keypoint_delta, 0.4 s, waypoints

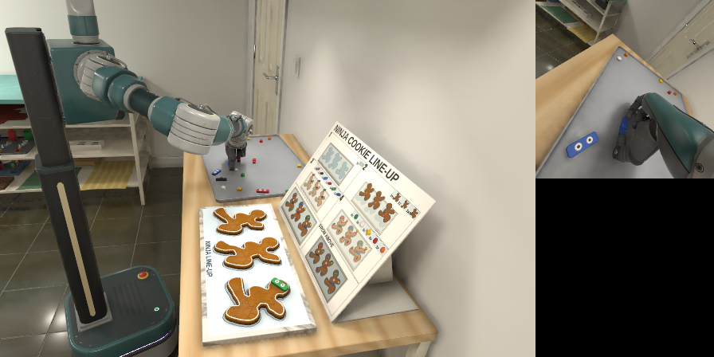R -105 553 1135, -1 100 0, -16 0 99, 18, tips 17 23 106, 17 69 108, 6 44 68, -10 40 61, -21 40 55. Base. Camera 554, 2 46 89, 100 -5 0

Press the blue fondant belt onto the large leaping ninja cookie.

R500486497498500513504500484t500502499i500496499m500500496r499501497l500500497 B500500500
